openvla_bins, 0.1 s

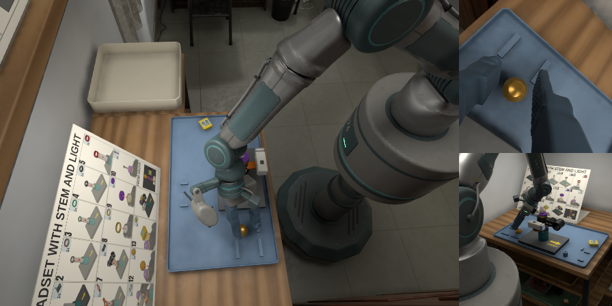R 25 209 731, 14 88 45, -88 32 -36, 41. Camera 801, 3 -48 -88

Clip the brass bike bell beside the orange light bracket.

127 130 132 128 128 128 115
